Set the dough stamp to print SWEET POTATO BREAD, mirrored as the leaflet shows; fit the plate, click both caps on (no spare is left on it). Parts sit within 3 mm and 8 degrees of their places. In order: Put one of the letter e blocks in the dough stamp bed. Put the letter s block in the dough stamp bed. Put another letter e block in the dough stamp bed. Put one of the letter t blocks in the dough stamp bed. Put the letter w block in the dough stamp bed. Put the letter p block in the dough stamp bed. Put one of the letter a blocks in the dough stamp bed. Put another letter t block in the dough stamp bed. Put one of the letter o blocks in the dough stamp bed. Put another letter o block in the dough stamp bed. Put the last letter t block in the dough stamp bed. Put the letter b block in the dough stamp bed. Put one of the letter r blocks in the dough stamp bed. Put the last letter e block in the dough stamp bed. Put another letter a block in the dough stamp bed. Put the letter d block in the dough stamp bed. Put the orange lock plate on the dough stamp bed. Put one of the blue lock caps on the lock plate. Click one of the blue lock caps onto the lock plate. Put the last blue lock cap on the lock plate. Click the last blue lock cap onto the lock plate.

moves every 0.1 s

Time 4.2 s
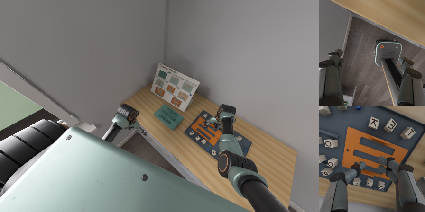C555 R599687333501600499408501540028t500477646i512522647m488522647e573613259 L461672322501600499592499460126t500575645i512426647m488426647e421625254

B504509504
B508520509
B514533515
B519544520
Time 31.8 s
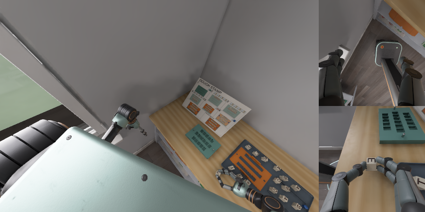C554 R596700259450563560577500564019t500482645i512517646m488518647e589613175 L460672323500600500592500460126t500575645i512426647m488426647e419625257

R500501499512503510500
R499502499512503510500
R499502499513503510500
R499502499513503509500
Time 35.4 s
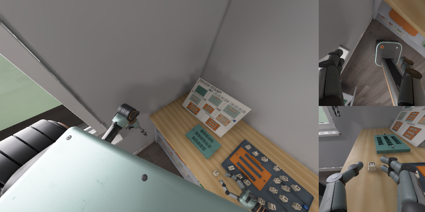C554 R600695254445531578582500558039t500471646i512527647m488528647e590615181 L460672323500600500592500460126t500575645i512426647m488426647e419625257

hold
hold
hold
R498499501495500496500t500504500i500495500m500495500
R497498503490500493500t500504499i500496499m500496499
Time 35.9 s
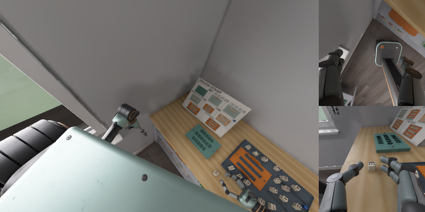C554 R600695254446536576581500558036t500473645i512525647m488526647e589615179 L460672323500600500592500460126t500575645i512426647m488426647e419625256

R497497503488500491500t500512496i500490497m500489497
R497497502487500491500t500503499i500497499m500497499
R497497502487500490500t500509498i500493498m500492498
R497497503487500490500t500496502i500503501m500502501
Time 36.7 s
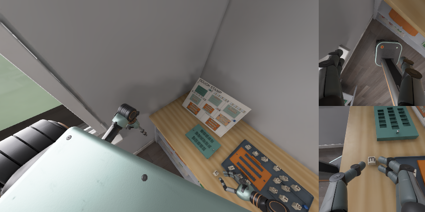C554 R598694256461574555581500558028t500477645i512523646m488522646e593604167 L460672323500600500592500460126t500575645i512426647m488426647e419625257

R497498503488500491500
R496498503487500490500
R497498503487500490500
R497498503487500490500
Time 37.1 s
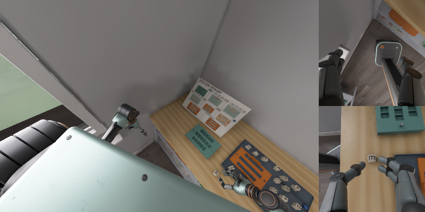C554 R597694257472587540581500558029t500477645i512523647m488522646e592605167 L460672323500600500592500460126t500575645i512426647m488426647e419625257

R497499503487500491500
R498499503487500491500
R498499503487500490500
R497498503486500490500
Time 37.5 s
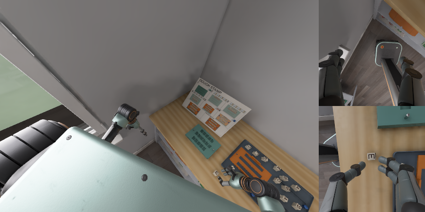C554 R597694258485596522581500558029t500477645i512523647m488522646e585612172 L460672323500600500592500460126t500575645i512426647m488426647e419625257

R497499503486500490500
R497499504487500491500
R496499504488500491500
R496499503489500492500
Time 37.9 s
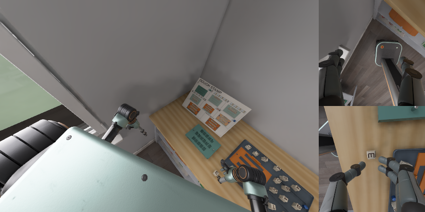C554 R596694259497600504582500558029t500477645i512523647m488522646e573622181 L460672323500600500592500460126t500575645i512426647m488426647e419625256

R497499501493500495500
hold
hold
hold
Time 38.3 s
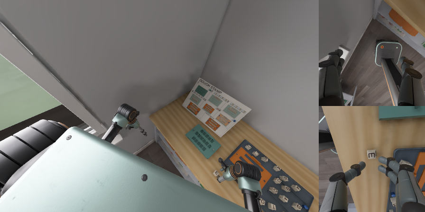C554 R596694260500600500582500558029t500477645i512523647m488522646e569624185 L460672323500600500592500460126t500575645i512426647m488426647e419625256

R498503502500499500500
R496507505
R495512506500498500500
R496515504
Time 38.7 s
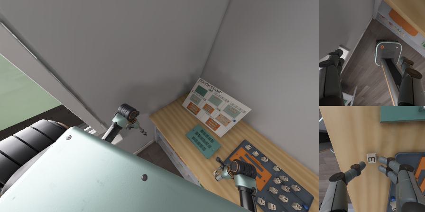C554 R594698262500600500580500560029t500477645i512523647m488522646e566626188 L460672323500600500592500460126t500575645i512426647m488426647e419625256

R498515501501499500500
R500512499
R500508499
R500505500
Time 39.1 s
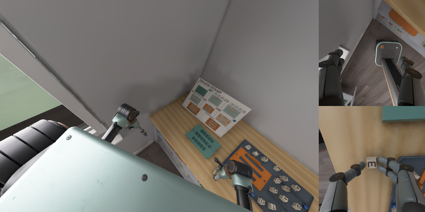C554 R594703262500600500580500560029t500477645i512523647m488522646e565626190 L460672323500600500592500460126t500575645i512426647m488426647e419625257

hold
hold
hold
Rt500505500i500495500m500496500
hold
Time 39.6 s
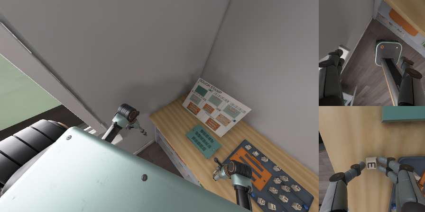C554 R594703262500600500580500560027t500477645i512522647m488521646e565627190 L460672323500600500592500460126t500575645i512426647m488426647e419625256

Rt500505500i500495500m500496500
Ri500498500m500499500
Rt500509497i500493498m500493498
Rt500515494i500488496m500488496
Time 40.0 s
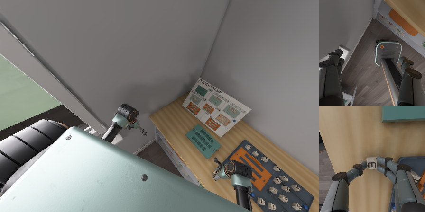C554 R594703262500600500580500560019t500482645i512518647m488518646e565627190 L460672323500600500592500460126t500575645i512426647m488426647e419625256

R500496499
R499489499t500513495
R499478501500494500500t500511496i500491497m500491497
R500466506500484500500t500510496m500492497
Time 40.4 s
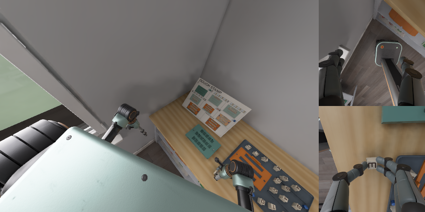C554 R594698262500600500578500562017t500483645i512517646m488517646e565626189 L460672323500600500592500460126t500575645i512426647m488426647e419625256

R500465515500472500500t500509497i500492498m500493498
R500473526500462500500i500493498
R500485532500456500500
R500492534500454500500t500508497
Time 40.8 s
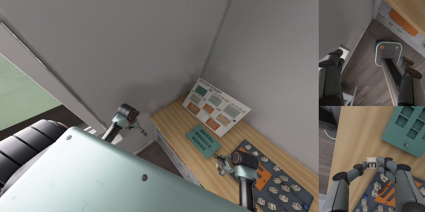C554 R594687272500600501538499593017t500483645i512517647m488517646e566628198 L460672323500600500592500460126t500575645i512426647m488426647e419625257

R500496532500454500500i500494498m500494498
R500498531500454500500t500507498
R500499529500453499500
R499499529500453499500
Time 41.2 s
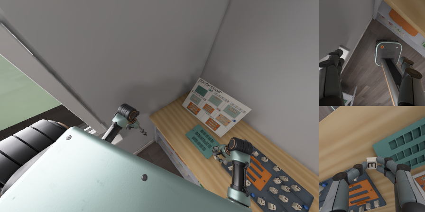C554 R594687285500600500472500596018t500482645i512517647m488517646e563630212 L460672323500600500592500460126t500575645i512426647m488426647e419625256

R499499529500453500500m500495498
R500499529500453500500t500507497i500495498
R500499529501452500500t500506498m500496499
R500499529501453500500
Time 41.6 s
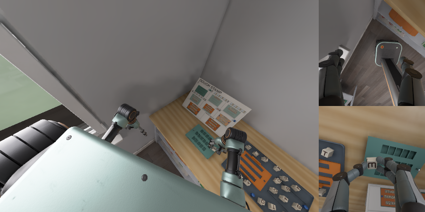C554 R594687298500600500417500556018t500483645i512517646m488517646e563629225 L460672323500600500592500460126t500575645i512426647m488426647e419625256

R500499530500454500500t500507498m500495499
R500499531500453500500i500494498m500494498
R500500533501454500500
R500502534501454500500
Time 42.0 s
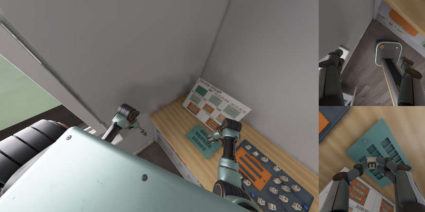C554 R595687309500600499400500500018t500483646i512517646m488517646e564626238 L460672323500600500592500460126t500575645i512426647m488426647e419625256

R500504531500459500500
R500507525500468499500
R500509518501477499500t500506498i500495499m500496499
R500509509501486500500
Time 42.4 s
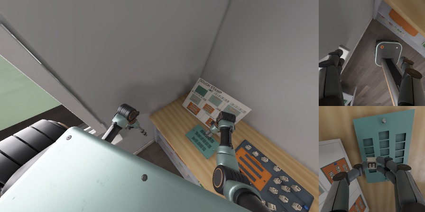C554 R595690323500600499416500446018t500482646i512517646m488517646e566621249 L460672323500600500592500460126t500575645i512426647m488426647e419625256

R500506502501493500500
hold
Rt500505498i500496498
hold
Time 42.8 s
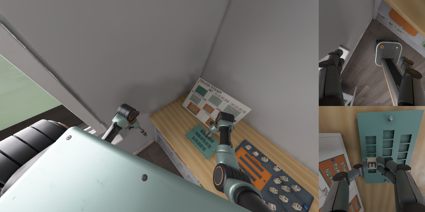C554 R595692324500600500420500440018t500482646i512518647m488517646e566620250 L460672323500600500592500460126t500575645i512426647m488426647e419625256

Rm500496499
R500502499499500500500
R501507499t500507497i500494498m500495498
R501510500498499499500t500508497m500494498
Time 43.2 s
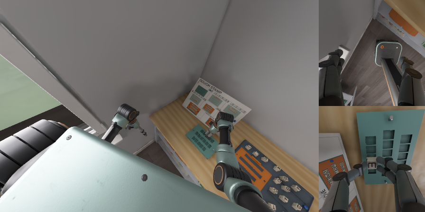C554 R595693324500600499420500440018t500483645i512518646m488518646e567620251 L460672323500600500592500460126t500575645i512426647m488426647e419625256

R501513500498499499500
R500512500t500509497i500493498m500493498
R500510499
R500507499
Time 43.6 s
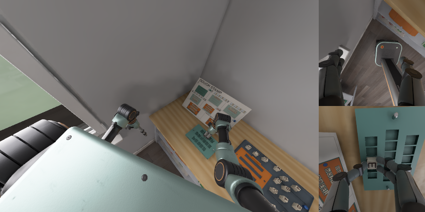C554 R595699324501600497420499440017t500483645i512518646m488517646e567618254 L460672323500600500592500460126t500575645i512426647m488426647e419625256

R500505499
hold
R500500499
hold
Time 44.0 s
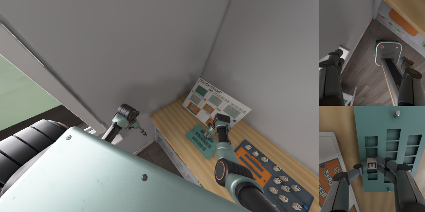C554 R595700324501600497420499440017t500483645i512518646m488517646e568618255 L460672323500600500592500460126t500575645i512426647m488426647e419625256

hold
Rt500506498i500495499m500495499
Rt500502500i500498500m500498500
Rt500499500i500501500m500501500
Rt500498500i500502500m500502500
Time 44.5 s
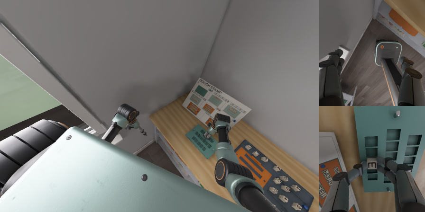C554 R595700324501600497420499440019t500482646i512518647m488518647e568618255 L460672323500600500592500460126t500575645i512426647m488426647e419625256

Rt500497500i500503500m500503500
Rt500497500i500503500m500504500
Rt500497500m500502500
Rt500497500m500502500
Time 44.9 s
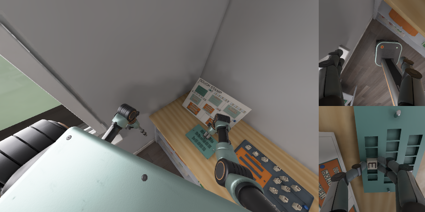C554 R595700324501600497420499440026t500478646i512522647m488522647e568618254 L460672323500600500592500460126t500575645i512426647m488426647e419625256

hold
hold
R500498499
R500492499
R501483498499502500500
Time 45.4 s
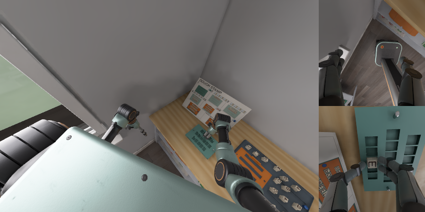C554 R595698324501600497420499440028t500477646i512522647m488522647e568618254 L460672323500600500592500460126t500575645i512426647m488426647e419625256

R505473491499509500500
R511467483500518500500
R519474470501526500500
R527484461500532500500
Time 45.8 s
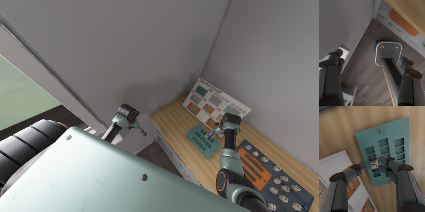C554 R601687315501600497406500465028t500477646i512522647m488522647e568622246 L460672323500600500592500460126t500575645i512426647m488426647e419625256

R531494455500536501500
R532498454500539501500
R531500455500541500500
R531499456500543500500
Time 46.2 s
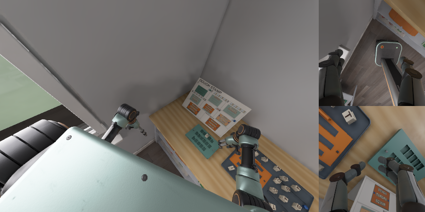C554 R614686297499600498403499523028t500477646i512522647m488522647e578626229 L460672323500600500592500460126t500575645i512426647m488426647e419625256

R530499455500545500500
R529499457500545500500
R529500458500545500500
R529500459500546500500
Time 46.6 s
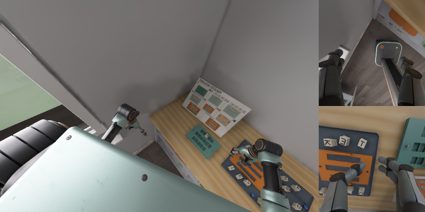C554 R626687279498600499437499577028t500477646i512522647m488522647e590623210 L460672323500600500592500460126t500575645i512426647m488426647e419625256

R528499459500546500500
R527499460500545500500
R527499460500546499500
R526499461500545499500
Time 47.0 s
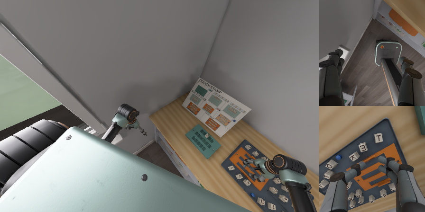C554 R637687262499600501497499600028t500477646i512522647m488522647e601614194 L460672323500600500592500460126t500575645i512426647m488426647e419625256

R526499460500545500500
R527499459500546500500
R527499459500546500500
R528499458500546500500
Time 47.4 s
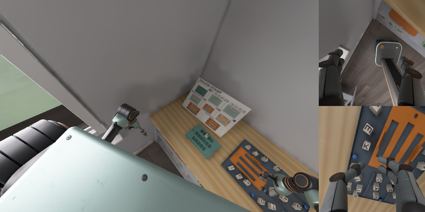C554 R649687245499600501559499580028t500477646i512522647m488522647e611600182 L460672323500600500592500460126t500575645i512426647m488426647e419625257

R528499458499545500500
R529499456499546500500
R530499456500545500500
R530499456500542500500
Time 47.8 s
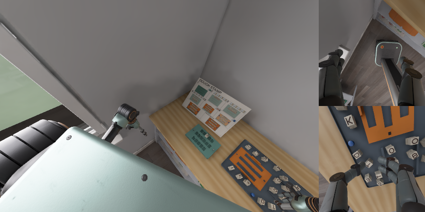C554 R661687227500600501596500528028t500477646i512522647m488522647e617586176 L460672323500600500592500460126t500575645i512426647m488426647e419625257

R530499456499540500500
R529499457499537500500
R525501462500531499500
R521504467500525499500
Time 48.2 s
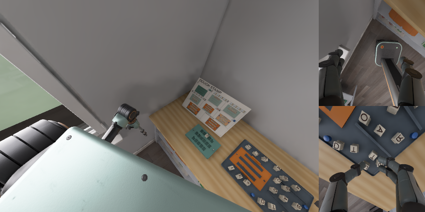C554 R673687210500600501597500477028t500477646i512522647m488522647e620581175 L460672323500600500592500460126t500575645i512426647m488426647e419625257

R517508473499520500500
R512510481499514500500
R506510490500509499500
R502508495500505499500
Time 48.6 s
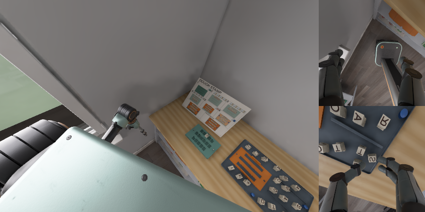C554 R678692203500600501591500459028t500477646i512522647m488522647e618587178 L460672323500600500592500460126t500575645i512426647m488426647e419625257

R499505499
hold
hold
R499499499500500500500
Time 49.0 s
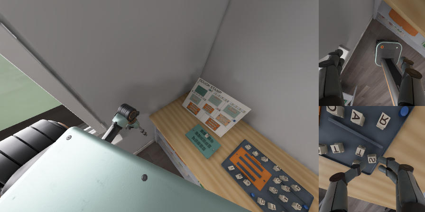C554 R678693203500600500591500458028t500477646i512522647m488522647e617589179 L460672323500600500592500460126t500575645i512426647m488426647e419625257

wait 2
R499498500
hold
R499500499
R498505498500499500500
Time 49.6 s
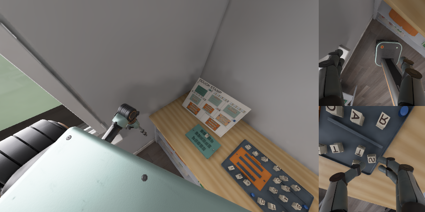C554 R678693203500600500591500458028t500477646i512522647m488522647e617589179 L460672323500600500592500460126t500575645i512426647m488426647e419625257

R498510498500497500500
R499514499500497500500
R499515499499498500500
R499512500499499499500
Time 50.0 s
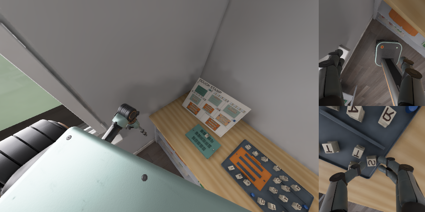C554 R678699202500600500592500461028t500477646i512522647m488522647e615595183 L460672323500600500592500460126t500575645i512426647m488426647e419625257

R499509500500499499500
R498506500
hold
R499500499
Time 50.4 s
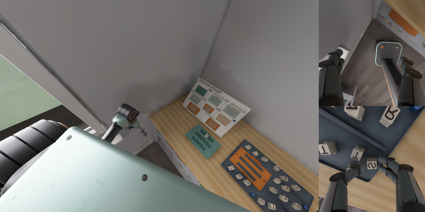C554 R678702202500600500593500462028t500477646i512522647m488522647e615598186 L460672323500600500592500460126t500575645i512426647m488426647e419625257

hold
R499499500
hold
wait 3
R498498500
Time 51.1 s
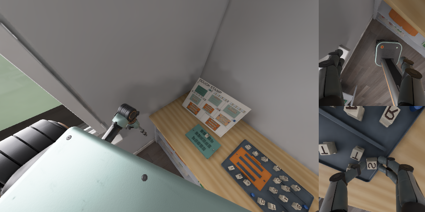C554 R678702202500600500593500462028t500477646i512522647m488522647e615598186 L460672323500600500592500460126t500575645i512426647m488426647e419625257

hold
hold
hold
Rt500505500i500495500m500495500
hold
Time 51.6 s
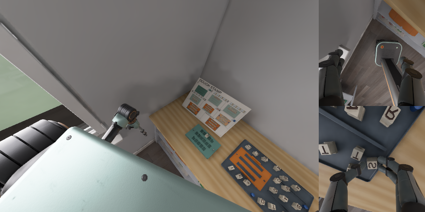C554 R678702203500600500593500462025t500479646i512520647m488521647e615598186 L460672323500600500592500460126t500575645i512426647m488426647e419625257

Rt500505500i500495500m500495500
Rt500503499i500498499m500498499
Rt500508497i500494498m500494498
Rt500513495i500490497m500490497
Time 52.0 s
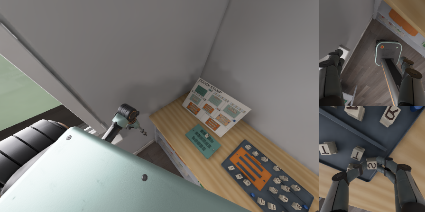C554 R678702203500600500593500462018t500482645i512517646m488518646e614598186 L460672323500600500592500460126t500575645i512426647m488426647e419625257

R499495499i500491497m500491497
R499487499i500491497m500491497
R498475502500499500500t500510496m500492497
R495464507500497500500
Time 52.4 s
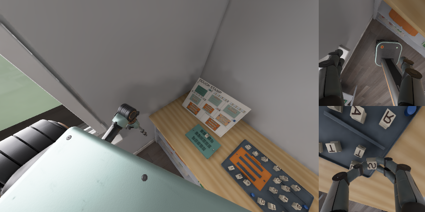C554 R677695203500600500593499463017t500483645i512517646m488517646e616593181 L460672323500600500592500460126t500575645i512426647m488426647e419625257

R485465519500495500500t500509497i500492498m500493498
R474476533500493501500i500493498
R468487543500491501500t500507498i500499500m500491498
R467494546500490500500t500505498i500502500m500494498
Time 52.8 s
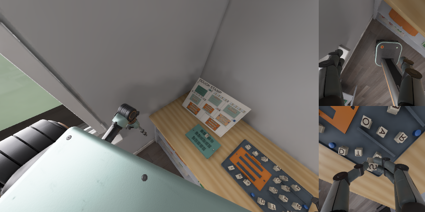C554 R667686218500600499597499474013t500485644i512512645m488518647e620581175 L460672323500600500592500460126t500575645i512426647m488426647e419625257

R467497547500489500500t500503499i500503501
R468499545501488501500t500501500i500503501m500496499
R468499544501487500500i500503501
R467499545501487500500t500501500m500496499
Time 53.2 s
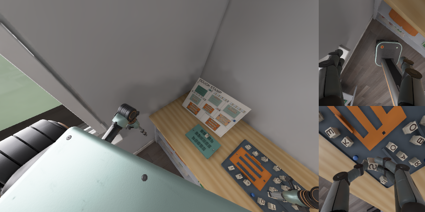C554 R654686237501600500600499491015t500484645i512514646m488518647e616590177 L460672323500600500592500460126t500575645i512426647m488426647e419625257

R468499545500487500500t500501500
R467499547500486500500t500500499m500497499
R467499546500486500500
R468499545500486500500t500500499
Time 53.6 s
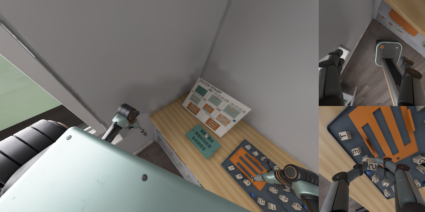C554 R641686257500600500599500511017t500483645i512515646m488518647e607606186 L460672323500600500592500460126t500575645i512426647m488426647e419625256

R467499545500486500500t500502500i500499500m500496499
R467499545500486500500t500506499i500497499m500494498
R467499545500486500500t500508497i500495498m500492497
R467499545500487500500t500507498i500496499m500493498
